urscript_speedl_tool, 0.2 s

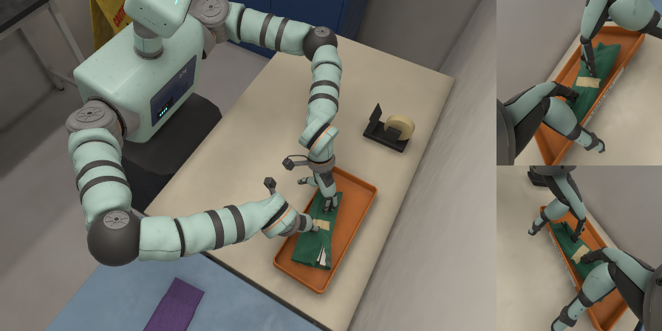R 98 829 341, -23 93 29, 97 26 -4, 81, tips 10 -25 96, 18 94 102, 3 99 103. L 164 839 422, -24 96 15, -65 -27 71, 81, tips 13 10 103, 18 -90 104, 4 -87 106. Base. Camera 883, -1 85 52, 100 1 0

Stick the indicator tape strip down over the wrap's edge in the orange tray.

speedl(in_tool([0.046, 0.020, 0.016, 0.04, -0.04, -0.15]), a=5) # right
rq_move(0) # right
set_thumb([0.000, 0.000, 0.000]) # right
set_index([0.000, 0.000, 0.000]) # right
set_middle([0.001, -0.006, 0.004]) # right
speedl(in_tool([0.000, 0.000, 0.000, 0.00, 0.00, 0.00]), a=5) # left
rq_move(1) # left
set_thumb([0.000, 0.000, 0.000]) # left
set_index([0.000, 0.000, 0.000]) # left
set_middle([0.000, 0.000, 0.000]) # left
set_base([0.000, 0.000, 0.00])
